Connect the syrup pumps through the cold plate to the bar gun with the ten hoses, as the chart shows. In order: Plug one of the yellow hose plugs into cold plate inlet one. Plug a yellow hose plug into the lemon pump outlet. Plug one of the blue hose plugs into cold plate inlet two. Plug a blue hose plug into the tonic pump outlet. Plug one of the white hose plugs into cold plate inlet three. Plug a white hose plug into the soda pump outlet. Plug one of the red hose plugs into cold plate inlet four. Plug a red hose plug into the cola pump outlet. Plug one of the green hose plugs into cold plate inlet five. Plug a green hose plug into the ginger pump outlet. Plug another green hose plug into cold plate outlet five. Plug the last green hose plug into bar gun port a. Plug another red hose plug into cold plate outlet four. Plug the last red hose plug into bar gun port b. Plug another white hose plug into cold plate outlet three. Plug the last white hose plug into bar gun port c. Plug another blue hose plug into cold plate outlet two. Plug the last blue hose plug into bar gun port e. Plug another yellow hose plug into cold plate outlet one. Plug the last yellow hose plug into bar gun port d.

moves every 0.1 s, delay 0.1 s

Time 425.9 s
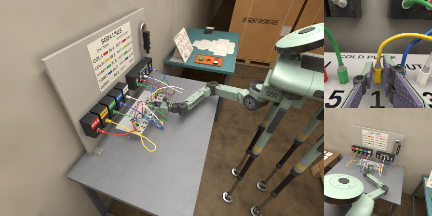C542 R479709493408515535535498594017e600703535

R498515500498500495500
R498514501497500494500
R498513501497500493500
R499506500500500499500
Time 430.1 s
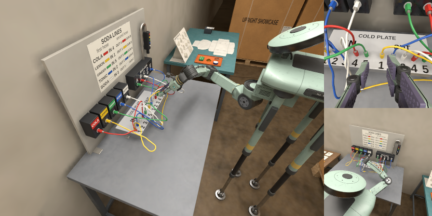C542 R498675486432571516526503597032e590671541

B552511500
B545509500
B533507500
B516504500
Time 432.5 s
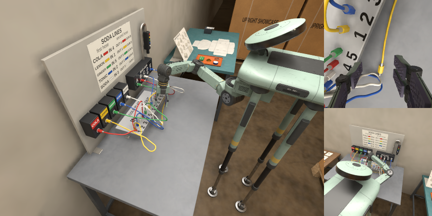C542 R499698482493599487600508504056e566663550

R504526498497508494500
R502517500
R500507500
hold
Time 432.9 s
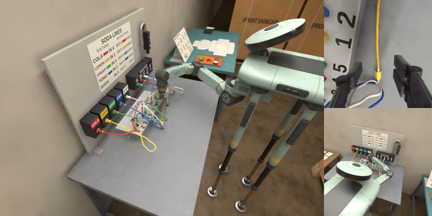C542 R500707482499599484600500494056e566667551

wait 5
R501500500
hold
hold
hold
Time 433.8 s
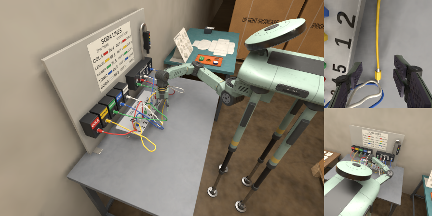C542 R501707482499599484600500494056e566667551

R500505499500500500476
R500510497
R500516496
R500520495
R500522494
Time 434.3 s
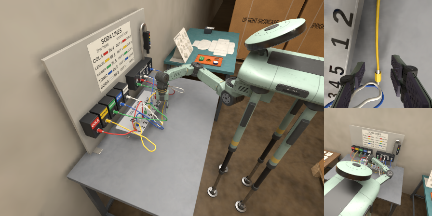C542 R501711481499599484600500494042e566669551

R500522493500499500500e498507499
R500519490e495505497
R499516485
R499511481
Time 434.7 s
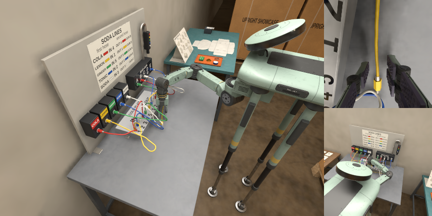C542 R500720477499599484600500495032e563673549

R499508480
R499503482
R500501486
R500502491
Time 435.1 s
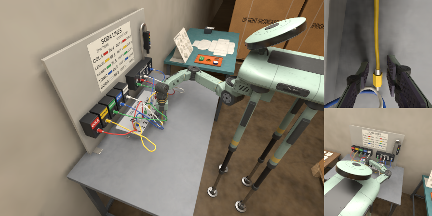C542 R500723469499599484600500495032e559675546

R499503494
hold
hold
R500501500
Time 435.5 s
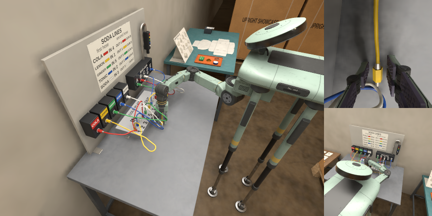C542 R500724467499599484600500495032e558675545

R500501500500500500468
hold
hold
hold
hold
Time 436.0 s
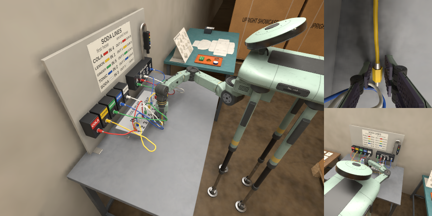C542 R500724467500599485600500495020e558675545

hold
hold
hold
hold
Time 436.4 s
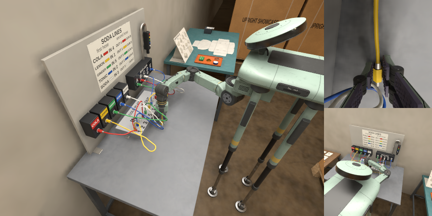C542 R500724467500599484600500495016e558675545

hold
R503497504
R508493508
R516483513
R524473516e522485515
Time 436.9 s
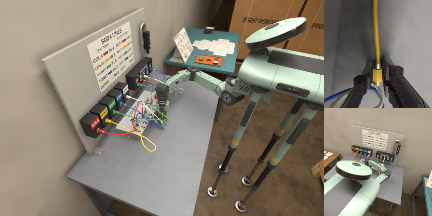C542 R501723469499599485600500495015e560675547

R532462515e525480516
R538454511500501499500e525478514
R538447504500508499500e522471510
R537447501500516498500e522467507
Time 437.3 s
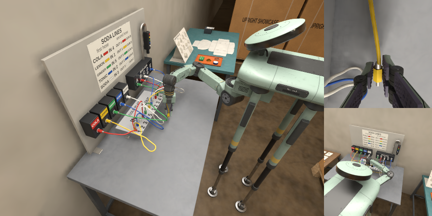C542 R514708475498599484600501494015e570667553

R530442503500522498500e522462504
R522442508499525498500e523462501
R512438515499527498500e524461499
R504439521498528498500e524463497
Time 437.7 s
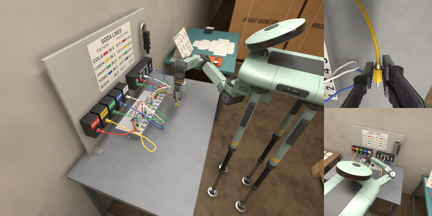C542 R526685476495599485594500466015e579653555

R497442529498528498500e524468497
R492449538498528498500e525474498
R488466549498527498500e525485501
R485483557498527499500e525495505
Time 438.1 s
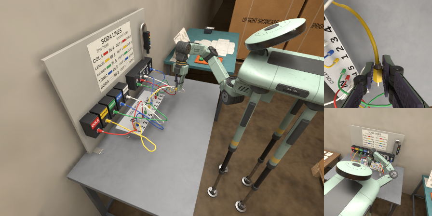C542 R526661488491598485574496432015e590639554

R479494561498527499500e520500505
R474499562497528499500e513500503
R470500560497528499500e506499501
R469500558498527500500e499498499
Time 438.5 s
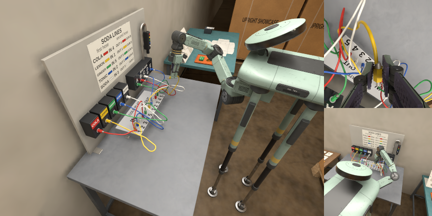C542 R516656516487598484537490408015e598638556

R468500557498527500500e493498497
R467501558497527500500e488498496
R466503558496527500500e484499495
R467509554497527500500e481501495
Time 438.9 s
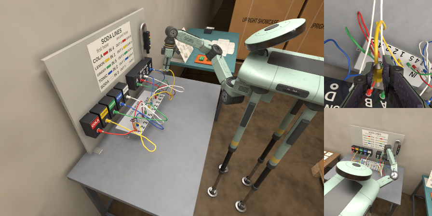C542 R505656537483597485505486401015e595638555

R469525544497526500500e483511500
R471541530497522500500e488518504
R474546519498514500500e489519504
R478539510
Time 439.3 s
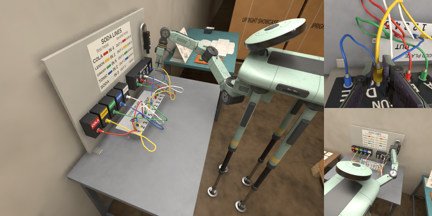C542 R492666555479597486469480407015e588642555

R484527506501501501500
R490516503
R495507501
hold
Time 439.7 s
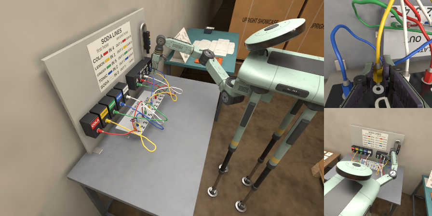C542 R485678558478597487465479409015e584648555

hold
hold
hold
R497501501499501499500
R494501502
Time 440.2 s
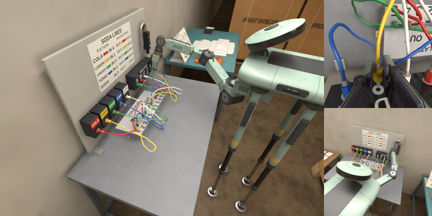C542 R485678558478597487465479409015e583648555

R493501502
R493500502500500499500
R494500502
R495500502
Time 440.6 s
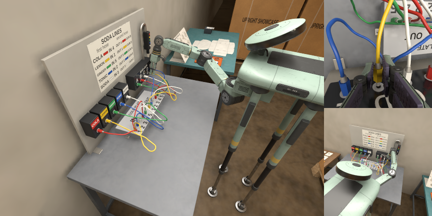C542 R482679559480597486464479409015e579648553

R495500502
R493500503501500501500
R492501503501500501500
R491502504501501502500
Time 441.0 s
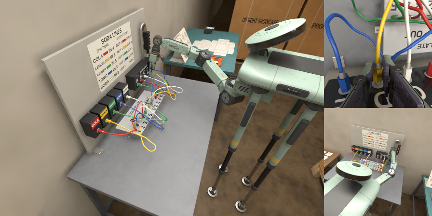C542 R480678560479597486464479409015e577648552

R491502504501501503500
R490502505501501504500
R490502504
R494501503501501502500
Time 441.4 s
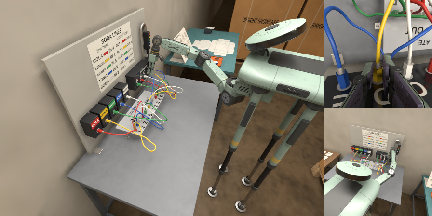C542 R478679561477596486465479409015e576649552

R498501502501501500500
R501500501500500499500
R502500500500500499500
hold
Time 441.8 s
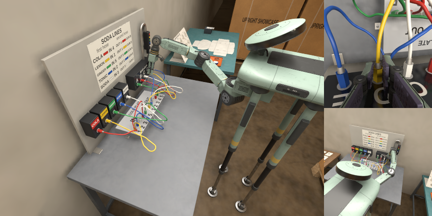C542 R478679561478597486465479409015e575649552

hold
R501500500499500499513
hold
hold
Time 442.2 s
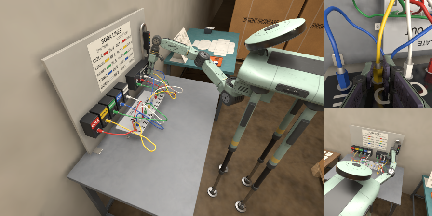C542 R478679561479597486464479409023e575649552

hold
hold
R501496501
R503489501
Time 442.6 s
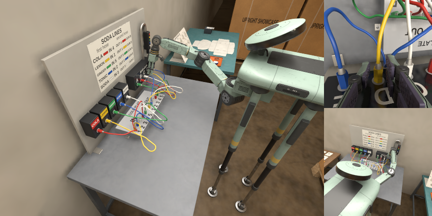C542 R479679561479597486464479409028e575649552

R508480501e505487498
R516473500500500500532e512483499
R530473495e527484507
R542477488e542489513
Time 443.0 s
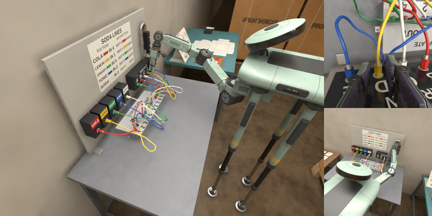C542 R483670561479597486464479409029e577644551

R549485483e550493515
R553491480e553496513
R554494479e553498510
R555494479e552499507
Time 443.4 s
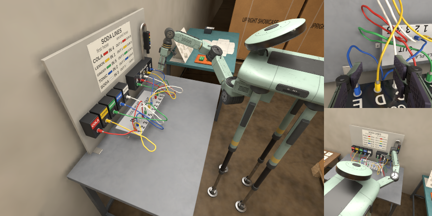C542 R504664553478597486464479409059e597641557

R554494480e548500504
R555494479e548501501
R554493479e546503499
R550494480e542503497
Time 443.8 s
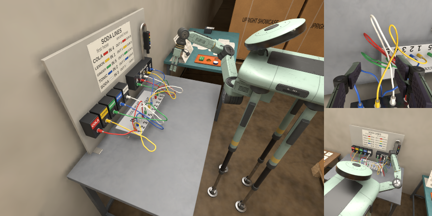C542 R527661545478597487464479409060e619640559

R543495483499500499500
R535496486
R525497491
R515499494
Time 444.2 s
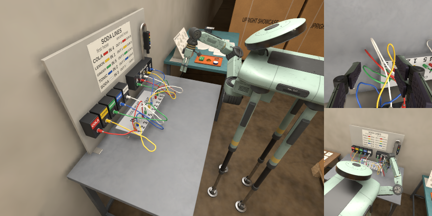C542 R545659538478597487464479409060e637642557

R507500497
R502500499
hold
hold
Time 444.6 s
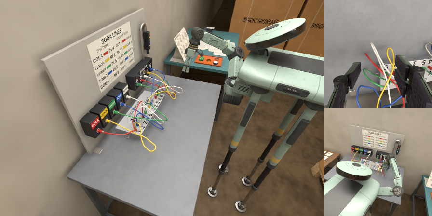C542 R546659537479597486464479409060e638643557

hold
hold
hold
hold
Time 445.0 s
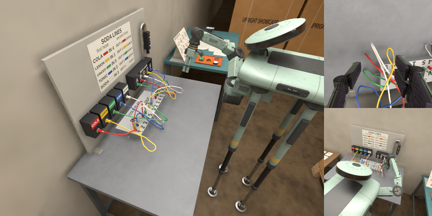C542 R546659537479597486464479409060e638643557

hold
hold
hold
hold
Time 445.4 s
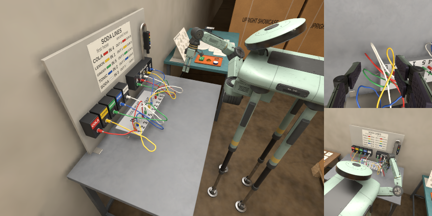C542 R546659537479597486464479409060e638643557

done
